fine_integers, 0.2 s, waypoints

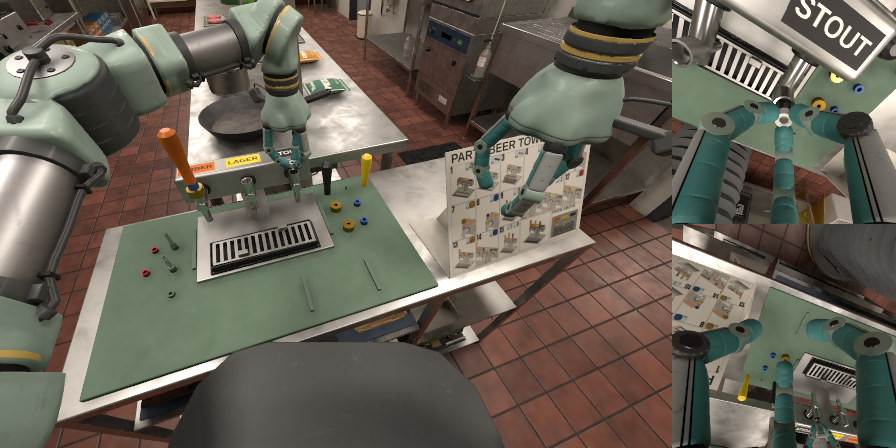R 376 -230 1145, 0 0 -100, -17 99 0, 45, tips 0 -31 146, 26 16 146, -26 15 146. L 604 95 1033, 0 1 -100, 98 -21 0, 11, tips 0 14 145, 13 -6 146, -11 -7 146. Base. Head 0 48. Camera 105 -1 1383, 67 0 -75, 0 -100 0
37623,-22996,114501,2707,-31278,-9,4462,0,-3059,14621,2607,1552,14638,-2574,1540,14599,60395,9499,103334,-24372,-19756,-78,1129,0,1379,14548,1265,-618,14599,-1128,-660,14556,0,0,0,13,8363

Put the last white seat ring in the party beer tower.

37624,-22994,114501,2709,-31278,1,4468,0,-2990,14618,2627,1554,14602,-2608,1548,14608,60352,9599,102210,-24362,-19757,-71,0,0,979,14448,465,-318,14199,-487,-326,14250,2,5,-3,13,8363
